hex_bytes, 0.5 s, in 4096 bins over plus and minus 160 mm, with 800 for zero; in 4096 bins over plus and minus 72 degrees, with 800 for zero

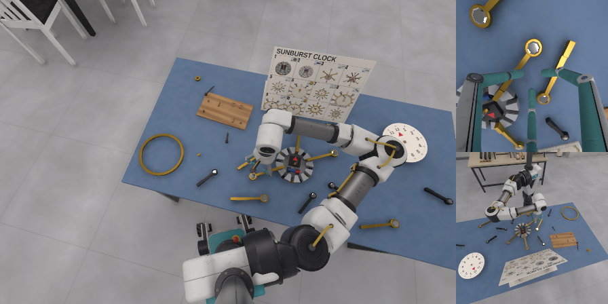R 142 884 279, 5 100 3, -41 -1 91, 38, tips 0 -25 199, 22 13 200, -22 13 200. Base. Camera 1754, 0 93 36, 100 0 0

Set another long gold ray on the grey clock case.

8109E480980B84F717C87800800800800800800800800800800800800
